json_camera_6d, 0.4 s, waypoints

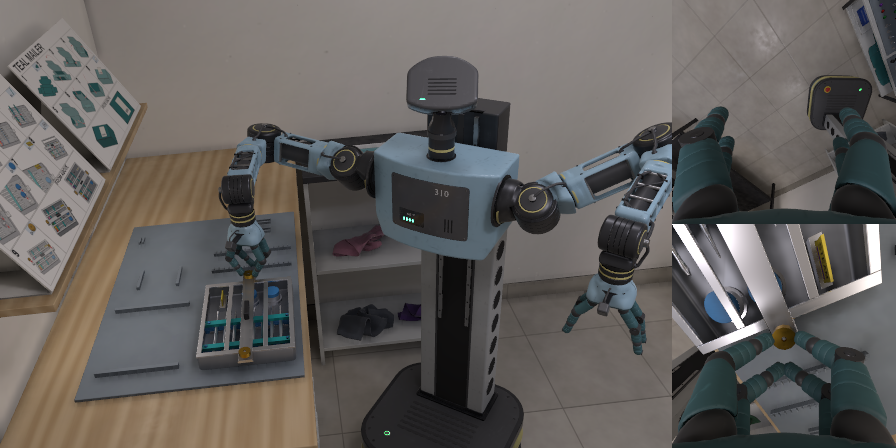R -211 108 1622, 7 86 51, -95 -9 29, 19, tips 17 -17 131, 19 18 131, -19 6 127, -19 -6 127. L 524 211 1275, 6 85 52, -84 -23 48, 112, tips 19 66 131, 19 -66 131, -19 -66 131, -19 66 131. Base. Camera 980, -6 -86 -51
{"right": {"position": [-0.211, 0.108, 1.622], "rotation": [-0.291, 0.509, -0.810, -0.954, -0.092, 0.285], "gripper": 0.019, "thumb": [0.017, -0.017, 0.131], "index": [0.019, 0.018, 0.131], "middle": [-0.019, 0.006, 0.127], "ring": [-0.019, -0.006, 0.127]}, "left": {"position": [0.524, 0.211, 1.275], "rotation": [-0.532, 0.466, -0.707, -0.844, -0.228, 0.485], "gripper": 0.112, "thumb": [0.019, 0.066, 0.131], "index": [0.019, -0.066, 0.131], "middle": [-0.019, -0.066, 0.131], "ring": [-0.019, 0.066, 0.131]}, "base": [0.000, 0.000, 0.000]}

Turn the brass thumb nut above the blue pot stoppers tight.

{"right": {"position": [-0.211, 0.108, 1.622], "rotation": [-0.299, 0.508, -0.808, -0.951, -0.096, 0.292], "gripper": 0.033, "thumb": [0.018, -0.024, 0.131], "index": [0.019, 0.024, 0.131], "middle": [-0.019, 0.019, 0.129], "ring": [-0.019, -0.019, 0.129]}, "left": {"position": [0.524, 0.211, 1.275], "rotation": [-0.532, 0.466, -0.707, -0.844, -0.228, 0.484], "gripper": 0.112, "thumb": [0.019, 0.066, 0.131], "index": [0.019, -0.066, 0.131], "middle": [-0.019, -0.066, 0.131], "ring": [-0.019, 0.066, 0.131]}, "base": [0.000, 0.000, 0.000]}
